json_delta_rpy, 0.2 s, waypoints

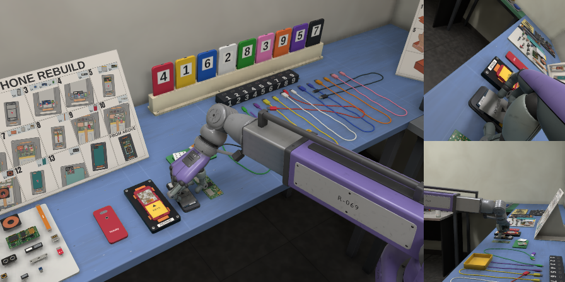R 607 -210 7, 1 1 -100, 61 79 2, 22, tips 16 19 107, 16 79 105, 7 34 78, -8 30 70, -17 31 62. Base. Camera 363 553 851, 18 -75 -63, -96 -26 3

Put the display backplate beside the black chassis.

{"arm": {"position": {"x": -3.3, "y": -4.2, "z": 5.8}, "grip": 0.36, "thumb": {"thumb_x": -1.1, "thumb_y": -7.7, "thumb_z": 5.0}, "index": {"index_x": -2.9, "index_y": 8.8, "index_z": 9.5}, "middle": {"middle_x": -1.0, "middle_y": 1.7, "middle_z": 8.1}, "ring": {"ring_x": -0.6, "ring_y": 1.8, "ring_z": 6.0}, "little": {"little_x": 0.1, "little_y": 0.1, "little_z": 4.5}}}
